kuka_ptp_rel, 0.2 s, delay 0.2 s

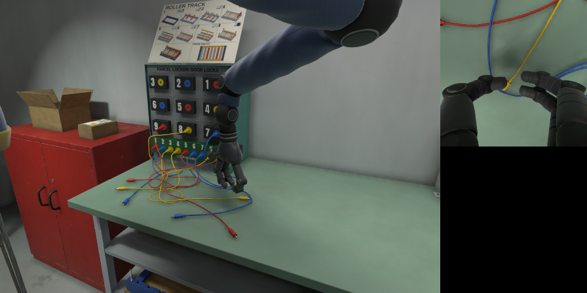R joints 77 46 -103 101 -73 -17 91, 705 -312 48, 2 -8 -100, 60 80 -5, 22, tips 0 -23 159, 15 21 160, -15 22 160. Torso joints 853. Base. Camera -42 -608 464, 86 40 -31, 42 -91 1

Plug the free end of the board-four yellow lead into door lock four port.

PTP_REL {A1 -0.19, A2 -0.57, A3 -0.36, A4 -0.22, A5 0.28, A6 -0.74, A7 10.03}
GRIP(22.2)
SET_torso({t1 -0.8})
